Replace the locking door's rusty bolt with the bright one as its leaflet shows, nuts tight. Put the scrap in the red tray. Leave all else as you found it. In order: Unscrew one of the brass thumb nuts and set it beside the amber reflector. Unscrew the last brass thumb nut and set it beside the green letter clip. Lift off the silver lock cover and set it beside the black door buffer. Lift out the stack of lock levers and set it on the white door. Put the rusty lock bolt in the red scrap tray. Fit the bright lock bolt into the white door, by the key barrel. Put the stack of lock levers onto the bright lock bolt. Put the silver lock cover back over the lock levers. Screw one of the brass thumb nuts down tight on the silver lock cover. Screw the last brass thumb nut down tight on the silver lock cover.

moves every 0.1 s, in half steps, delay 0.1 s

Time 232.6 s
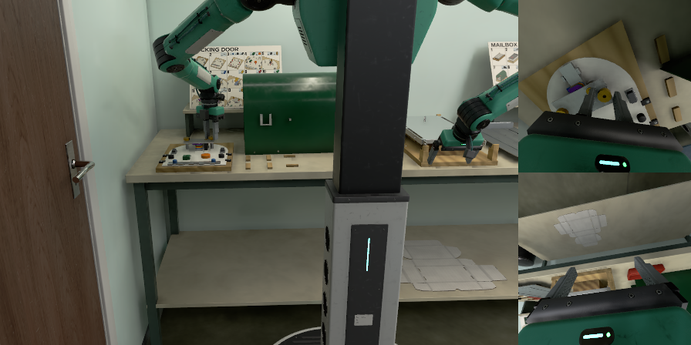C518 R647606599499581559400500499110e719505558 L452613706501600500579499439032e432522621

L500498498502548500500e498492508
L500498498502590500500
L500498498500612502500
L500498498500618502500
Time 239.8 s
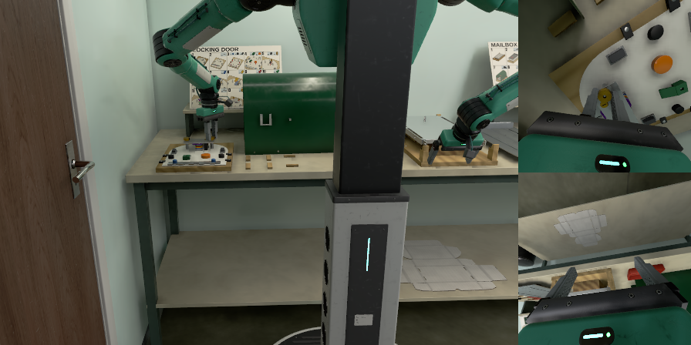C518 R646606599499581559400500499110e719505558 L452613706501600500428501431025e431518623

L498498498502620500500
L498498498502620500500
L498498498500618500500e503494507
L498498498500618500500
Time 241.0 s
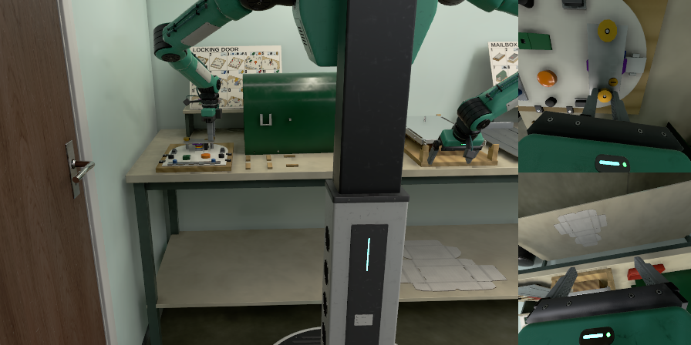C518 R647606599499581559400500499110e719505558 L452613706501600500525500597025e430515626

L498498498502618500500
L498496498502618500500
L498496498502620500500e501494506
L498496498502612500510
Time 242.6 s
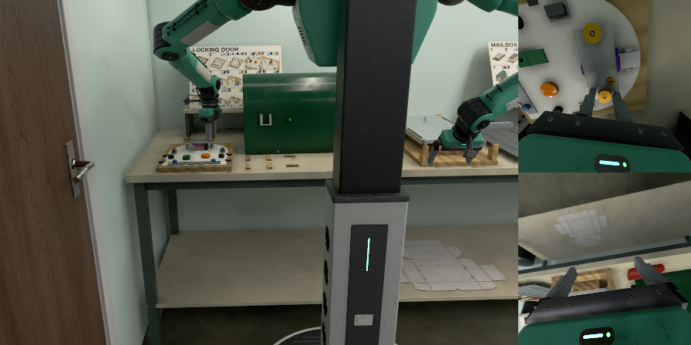C518 R646606599499581559400500499110e719505558 L452613706500600501523499597033e430514626

L500498498500382498500
L501500496500382500500e504506501
L500498498500380500500
L500498498500380500500
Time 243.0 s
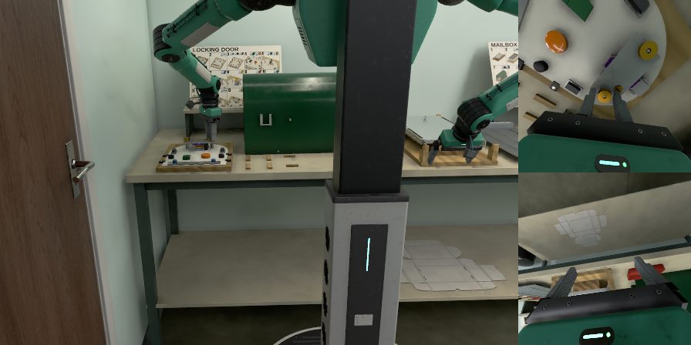C518 R646606599499581559400500499110e719505558 L452613706500600501442500582033e430515625

L498498498500382500500
L500498498500382500500e502502498
L500498498500382498500
L500498498500382498500
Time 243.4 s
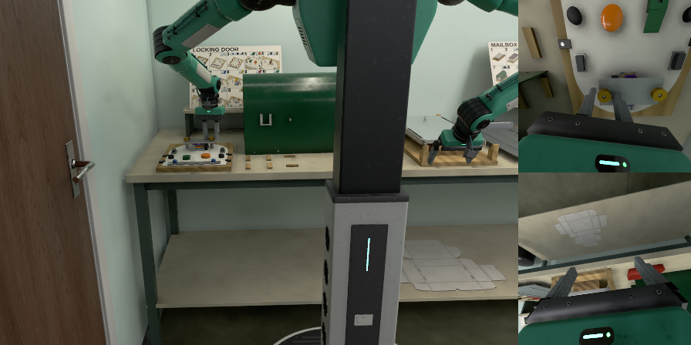C518 R646606599499581559400500499110e719505558 L452613706500600501400500509033e430516624

L498498498500380500500
L500498498500380500500e504506501
L500500498500382500500
L500498498500382500500
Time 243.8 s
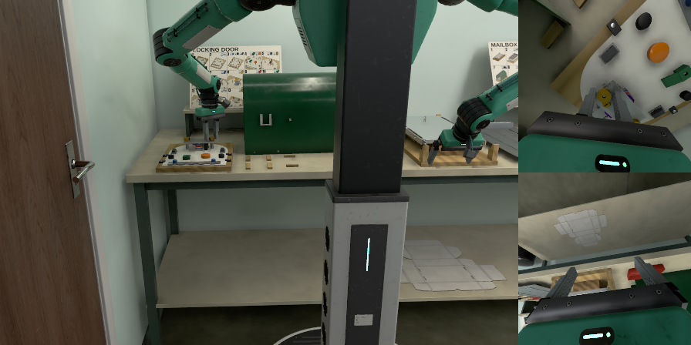C518 R646606599499581559400500499110e719505558 L452613706500600500436501423033e431518624

L501498496500382500500
L500498498500382500500e504506499
L500500498500380498500
L500498500502380500500
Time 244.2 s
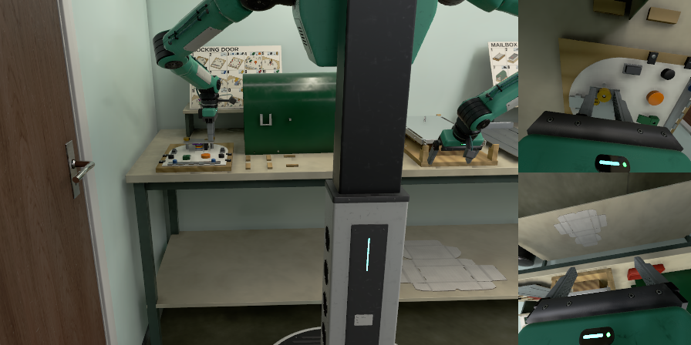C518 R647606599499581559400500499110e719505558 L452613706501600500516500401033e431520623

L501498496500382500500
L500498498500390500500e504508499
L500498498500428500500
hold
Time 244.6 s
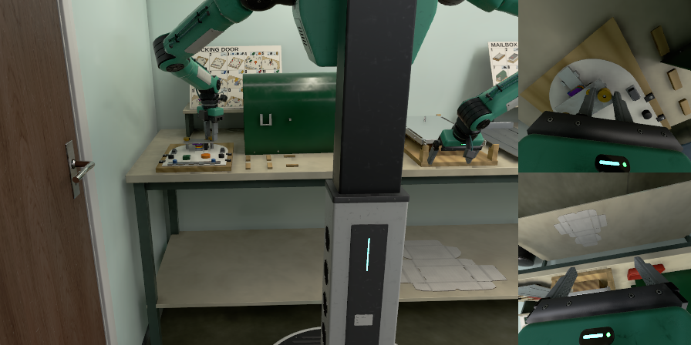C518 R646606599499581559400500499110e719505558 L452613706501600500576500435033e432522622

L500498498500496500500
hold
L498498498500500500481
hold
L500498498502510500500
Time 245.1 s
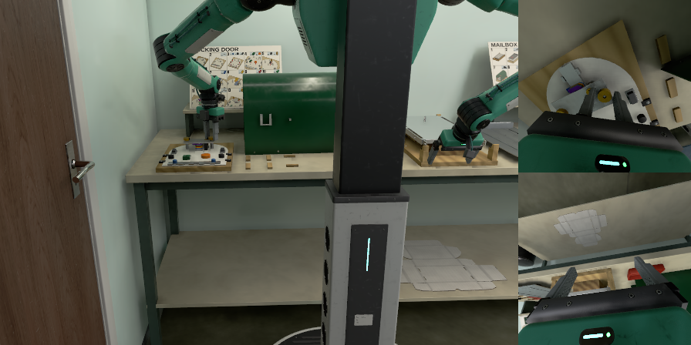C518 R647606599499581559400500499110e719505558 L452613706501600500579500439032e432522622

L500498498502548500500
L500498498500588500500
L500498498500610500500e500488508
L500498498500614500500
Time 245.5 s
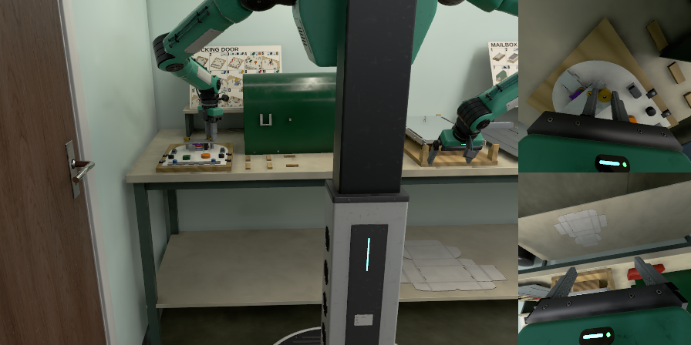C518 R646606599499581559400500499110e719505558 L452613706501600501556500417025e431521622

L500498498500616500500
L500498498500616500500
L498498498500614500500e500490508
L498498498502616500500
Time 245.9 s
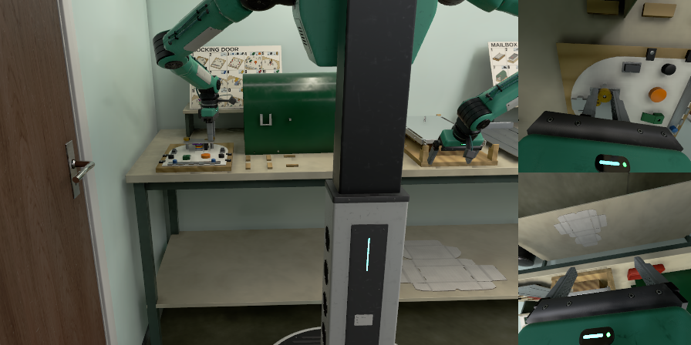C518 R647606599499581559400500499110e719505558 L452613706501600500476501403025e431520623

L498498498502616500500
L498498498500616500500
L498498498500614500500e502490509
L498498498502612500500
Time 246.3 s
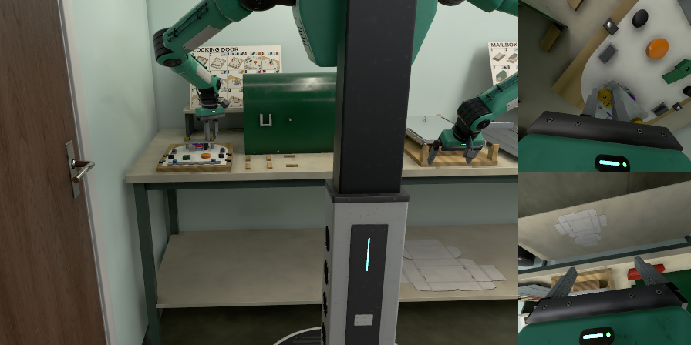C518 R647606599499581559400500499110e719505558 L452613706501600500412501452025e431518624

L498498498502592500500
L498498498500570500500
L498498498500560500500
L498498498500558500500
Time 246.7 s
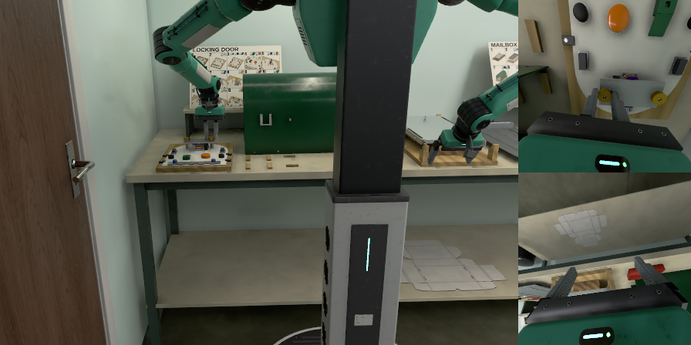C518 R647606599499581559400500499110e719505558 L452613706501600501402501518025e431517624

L498498498500558500500e501492504
L498498498500558500500
L498498498500558502500
L498498498500558500500
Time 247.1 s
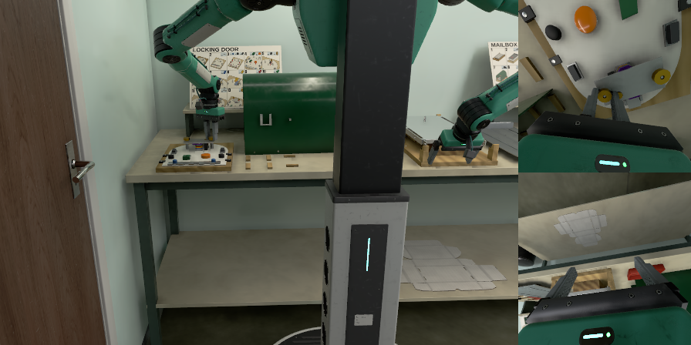C518 R647606599499581559400500499110e719505558 L452613706501600500418501557025e431516625

L498498498502556500500
L498498498502556500500
L498498498500558500500
L498498498500558502500e503492507
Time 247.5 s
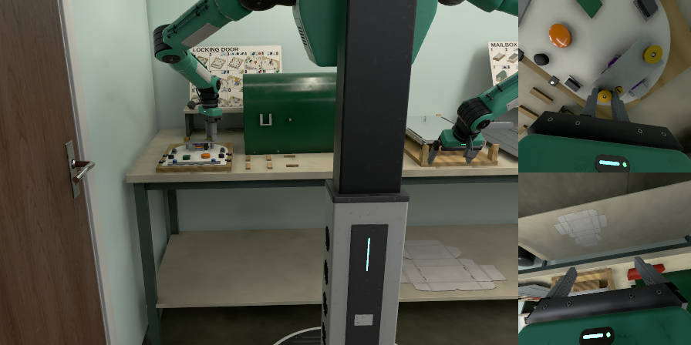C518 R647606599499581559400500499110e719505558 L452613706501600500452500588025e430516625

L498498498502558502500
L498498498502558500500
L498498498500558500500
L498498498500558500500
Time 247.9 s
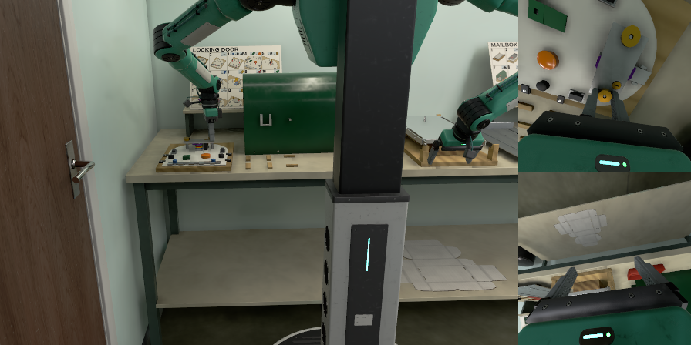C518 R647606599499581559400500499110e719505558 L452613706501600500492500600025e430514626

L498498498502558502500
L498498498502556502500
L500498498500542500500e503494507
L500498498500528500500
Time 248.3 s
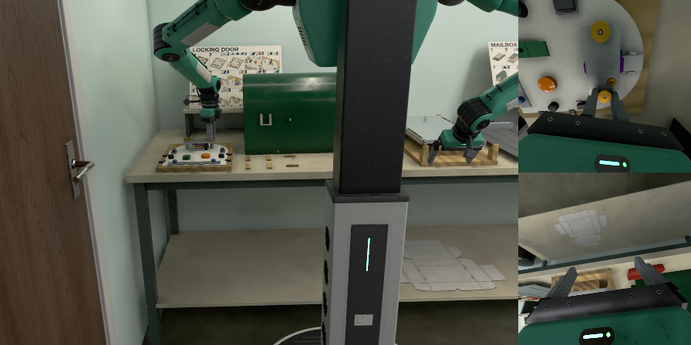C518 R646606599499581559400500499110e719505558 L452613706500600501528499596024e430514626

L498498498500520500500
L498498498500520500500
L498498498500520500500
L500498498500520500500
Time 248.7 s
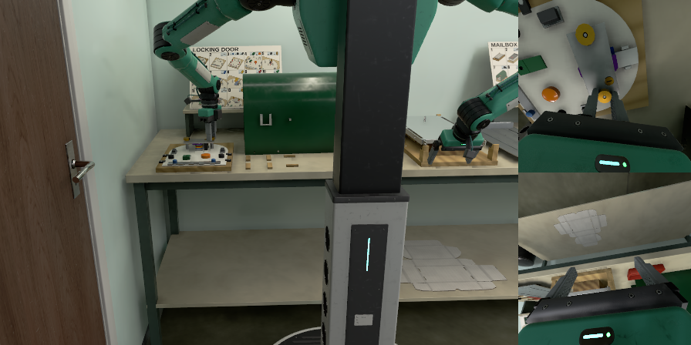C518 R647606599499581559400500499110e719505558 L452613706500600501544499590023e430514626

L500498498500498500500
hold
hold
hold
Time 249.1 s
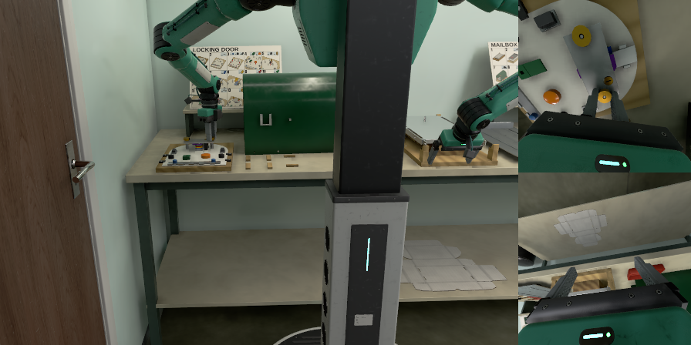C518 R647606599499581559400500499110e719505558 L452613706500600501547499588023e430514626

hold
L500498498500498500512
hold
hold
hold
